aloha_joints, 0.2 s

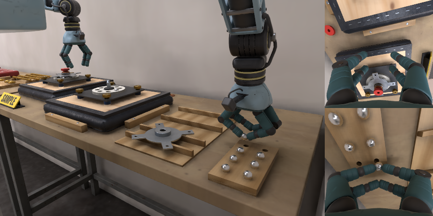R joints 48 100 -88 103 85 -42 -74, 324 -529 26, 14 -3 -99, 17 99 0, 10, tips 19 -13 108, 19 13 108, -19 6 107, -19 -6 107. L joints 100 61 -112 121 -93 76 -133, 403 224 150, 0 0 -100, -98 21 0, 49, tips 18 33 131, 19 -33 131, -19 -33 131, -19 33 131. Torso joints 740. Base. Camera -182 -669 255, 76 58 -30, 60 -80 -3
[1.745, 1.068, -1.952, 2.113, -1.621, 1.331, -2.318, 0.44, 0.018, 0.033, 0.131, 0.019, -0.033, 0.131, -0.019, -0.033, 0.131, -0.019, 0.033, 0.131, 0.833, 1.740, -1.530, 1.795, 1.476, -0.735, -1.288, 0.09, 0.019, -0.013, 0.108, 0.019, 0.013, 0.108, -0.019, 0.006, 0.107, -0.019, -0.006, 0.107, 0.740, 0.000, 0.000, 0.000]

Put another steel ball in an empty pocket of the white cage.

[1.745, 1.068, -1.952, 2.112, -1.621, 1.330, -2.319, 0.44, 0.018, 0.033, 0.131, 0.019, -0.033, 0.131, -0.019, -0.033, 0.132, -0.019, 0.032, 0.132, 0.843, 1.783, -1.475, 1.994, 1.342, -0.828, -0.999, 0.00, 0.019, -0.009, 0.106, 0.019, 0.006, 0.104, -0.019, 0.002, 0.104, -0.019, -0.002, 0.104, 0.740, 0.000, 0.000, 0.000]
